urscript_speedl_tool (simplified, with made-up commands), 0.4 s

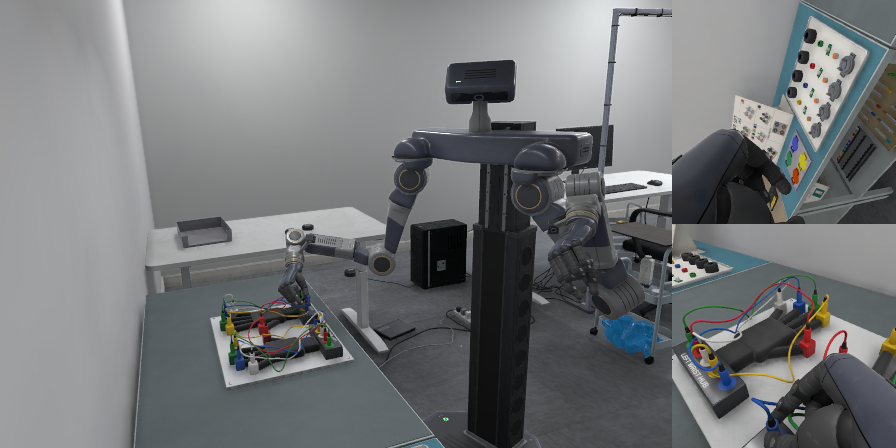R -124 620 1415, 48 78 -41, -65 1 -76, 0, tips 17 36 125, 19 56 126, 7 45 63, -10 43 56, -22 42 51. L 461 376 870, 23 77 -60, 93 0 36, 11, tips 15 -28 124, 15 -66 126, 6 -43 74, -10 -40 66, -22 -39 60. Base. Camera 1451, -1 25 97, 100 4 0

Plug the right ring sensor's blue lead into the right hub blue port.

right: speedl(in_tool([0.003, 0.000, -0.006, -0.01, -0.01, -0.01]), a=5)
right: rq_move(255)
right: set_thumb([-0.002, 0.006, -0.003])
right: set_index([-0.001, -0.007, -0.004])
right: set_middle([0.000, 0.000, 0.000])
right: set_ring([0.000, 0.000, 0.000])
right: set_little([0.000, 0.000, 0.000])
left: speedl(in_tool([0.000, 0.000, 0.000, 0.00, 0.00, 0.00]), a=5)
left: rq_move(225)
left: set_thumb([0.000, 0.000, 0.000])
left: set_index([0.000, 0.000, 0.000])
left: set_middle([0.000, 0.000, 0.000])
left: set_ring([0.000, 0.000, 0.000])
left: set_little([0.000, 0.000, 0.000])
set_base([0.000, 0.000, 0.000])
